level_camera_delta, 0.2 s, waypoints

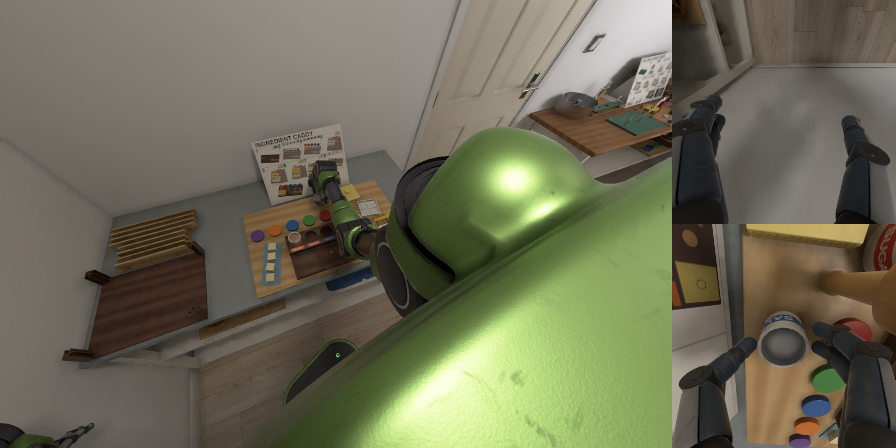R -80 817 721, 0 100 0, 56 0 -83, 61, tips 0 -39 145, 12 39 147, -12 38 147. L -639 787 -179, -14 99 2, 25 6 -97, 126, tips 0 75 145, 12 -74 147, -12 -74 147. Base. Head -45 55. Camera 871, 0 82 57, 100 0 0

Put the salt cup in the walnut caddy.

R499500499500500500501t500500500i500500500m500500500 L500500500
